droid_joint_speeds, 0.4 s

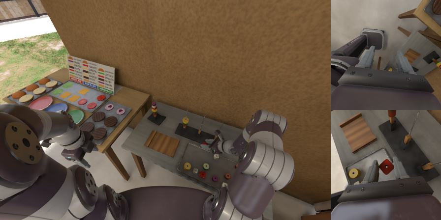R joints 33 43 42 89 98 43 7, 449 -258 123, 50 49 -72, 71 -71 1, 42. L joints 33 2 -14 148 0 44 -129, 245 310 382, 0 0 -100, 100 -9 0, 60. Torso joints 832. Base. Camera 21 0 908, 68 1 -73, 1 -100 0

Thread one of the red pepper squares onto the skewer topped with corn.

[-0.44, -0.42, -0.26, 0.32, 0.34, -0.19, 0.49, 0.59, 0.00, 0.00, 0.00, 0.00, 0.00, 0.00, 0.00, 0.36, 0.000, 0.000, 0.000, 0.000]
